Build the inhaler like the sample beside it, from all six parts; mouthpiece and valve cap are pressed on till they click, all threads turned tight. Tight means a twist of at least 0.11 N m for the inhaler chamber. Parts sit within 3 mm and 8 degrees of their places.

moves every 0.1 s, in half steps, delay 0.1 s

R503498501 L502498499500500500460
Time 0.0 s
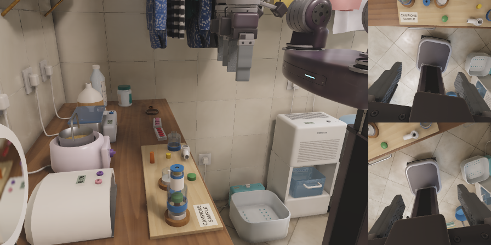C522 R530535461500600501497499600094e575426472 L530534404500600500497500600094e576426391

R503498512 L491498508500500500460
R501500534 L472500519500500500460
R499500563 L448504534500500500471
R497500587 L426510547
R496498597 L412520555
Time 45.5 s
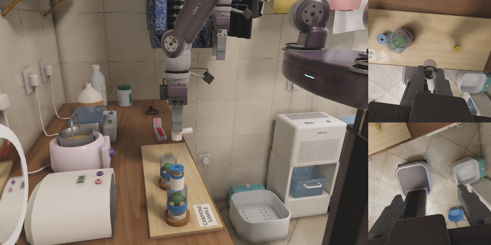C522 R530535491501600501497499600094e575426482 L494576426500600500484500599021e537466408

L494492473500462500500
L496492472500462500500
L496492472498462501500
L497496474498462501500
L496496472500462500500
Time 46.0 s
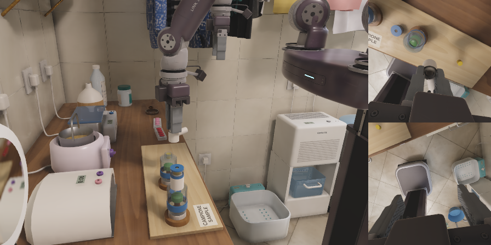C522 R530535491501600501497499600094e575426482 L493575419500600499451501587021e536465405

L496496472500462500500
L496496472500462500500
L496496472500462500500
L496498472500462500500
L494500473498462501500
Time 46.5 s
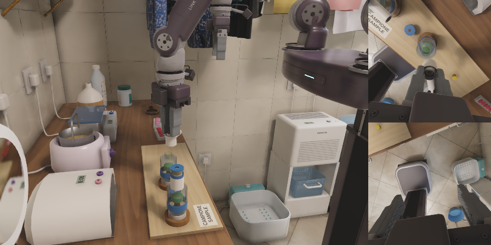C522 R530535491501600501497499600094e575425482 L491574412500600500424501565021e535464400

L495504475498462501500
L497506479501462502500
L497508483501464502500
L498508489500468500500
L501506495500476500500
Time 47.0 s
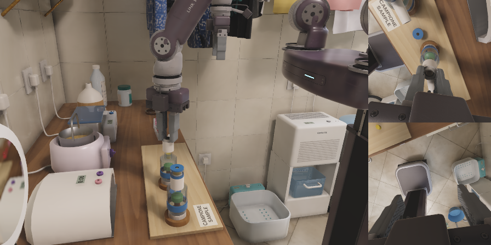C522 R530535490501600501497499600094e575425482 L489576407500600499406501534021e534466398

L502502499500488500500
L502498499
hold
hold
L502500499
L503504501
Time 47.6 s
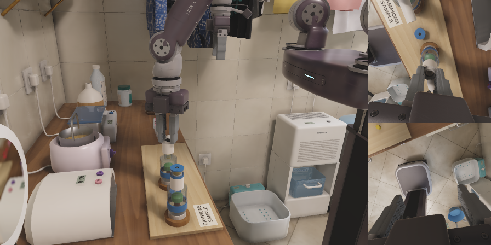C522 R530535491501600501497499600094e575425482 L490577407500600499405501531021e534466397

L503508501
L503508501
L502508499
L502498499
hold
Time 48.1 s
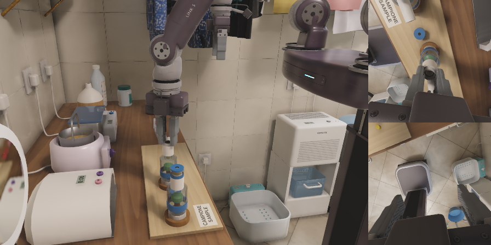C522 R530535491501600501497499600094e575425482 L490578407500600500405500531021e533467398

hold
hold
hold
hold
hold
L502496499
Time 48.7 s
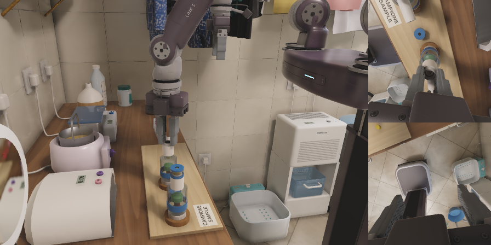C522 R530535491501600501497499600094e575425482 L490578407500600499405501531021e533467398

L502494499
hold
hold
L502500499
L502506499
L502508499
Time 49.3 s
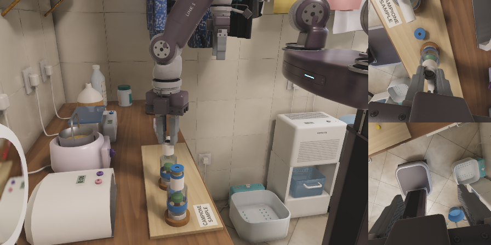C522 R530535491501600501497499600094e575425482 L490578407500600499405501531021e533467398

L503508501
L503498498
hold
L502498499
hold
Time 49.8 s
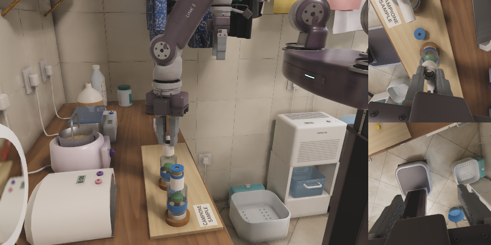C522 R529535491501600501497499600094e575426482 L490578407500600499405501531021e533468398

hold
hold
L502496499
L502494499
L502494499495500503500
L502496499483500507500
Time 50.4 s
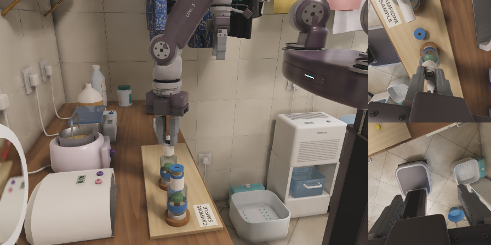C522 R530535490501600501497499600094e575425482 L490578407500600498405500531021e534467398

L503498501482500508500
L503502501
L502506499497500502500
L501510497
hold
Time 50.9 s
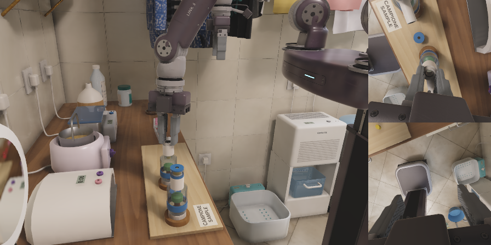C522 R530535491501600501497499600094e575425482 L490579407496599489405499531021e534468401

L502498499
hold
hold
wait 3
L503498498500500500510
L503498498500500500504
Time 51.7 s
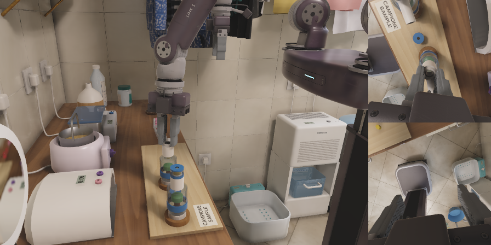C522 R530535491501600501497499600094e575425482 L489579407496599489405499531026e534468401

hold
hold
hold
L503504501
L503510501
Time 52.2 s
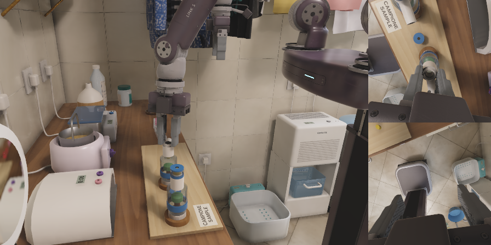C522 R530535491501600501497499600094e575425482 L490579407496599489405499531025e534468401

L503512498
L503516498
L502516496
L504518495
L504520495
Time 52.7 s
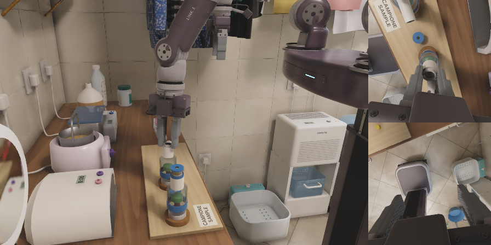C522 R530535491501600501497499600094e575426482 L490580407495599489405499531025e534469402

L504520495
L506522494
L506522494
hold
hold
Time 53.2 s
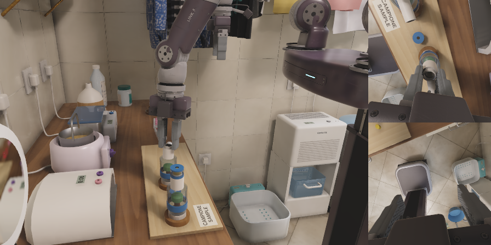C522 R530535491501600501497499600094e575426482 L490581408495599490405499531025e534470402

hold
L501496497
L500490496
L498478497
L503468501500502500500
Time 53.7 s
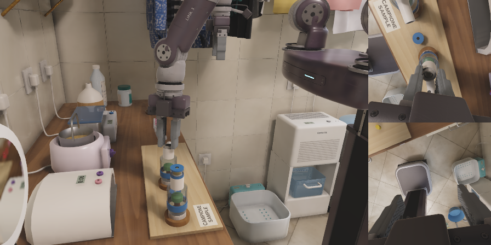C522 R529535490501600501497499600094e575426482 L489579407496599489405500531025e534468401

L504464511502510499500
L503472526502520496500
L499486547502530496500
L495500567502534496500
L496510574502534496500
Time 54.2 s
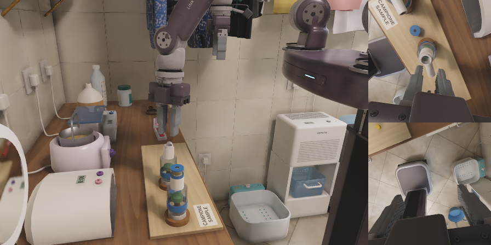C522 R530535491501600501497499600094e575426482 L489575418497600492414501552025e536466405

L497518575502534496500
L498526573502536496500
L500534567504536495500
L498542564505536497500
L498548557503534498500
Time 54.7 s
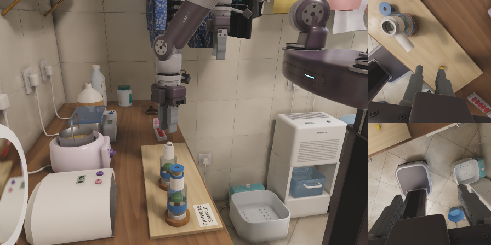C522 R530535491501600501497499600094e575425482 L488582435499600495433503574025e534477416

L498556549503534498500
L499562542504536500500
L500564528506534499500
L501558518506534499500
L501548509504532500500
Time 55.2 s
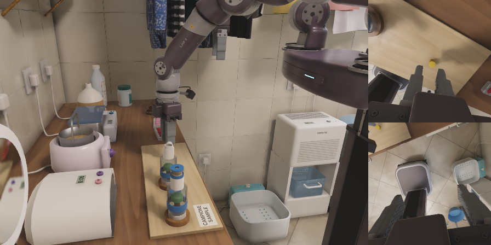C522 R530535491501600501497499600094e575425482 L488598445500600498460502591025e532493421

L500534504504526500500
L503518501503516501500
hold
hold
L501498497
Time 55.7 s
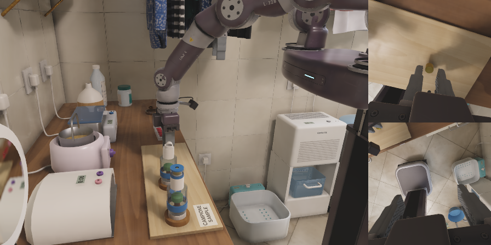C522 R530535491501600501497499600094e575425482 L488603446500600500472500596025e532497421

L501500497500500500507
L501510497502500499500
L503520498
L502522499
L502516499
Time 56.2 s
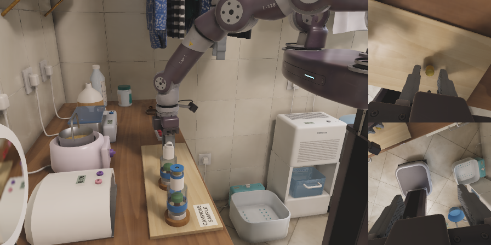C522 R530535491501600501497499600094e575425482 L488607446500600500472500596032e532501421

hold
L502502499
hold
hold
L501498497500500500480
